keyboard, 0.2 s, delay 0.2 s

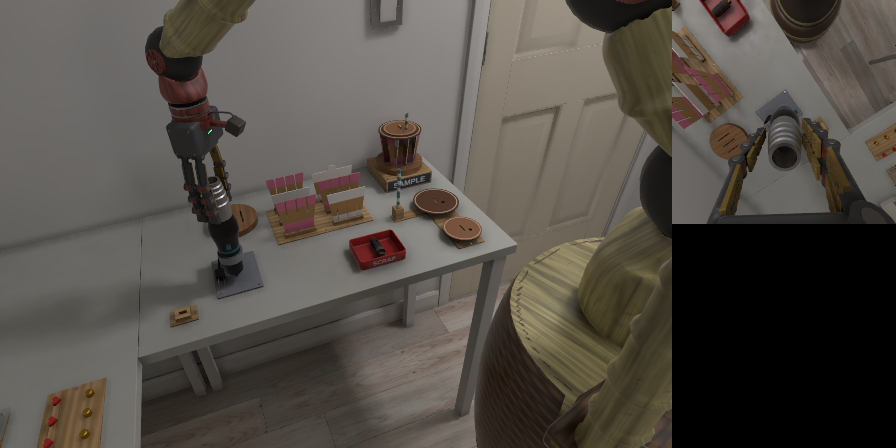R -257 456 684, 0 100 1, -26 1 -97, 58. Base. Camera 667, -4 61 79, 100 6 0

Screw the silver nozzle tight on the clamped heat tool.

> x22
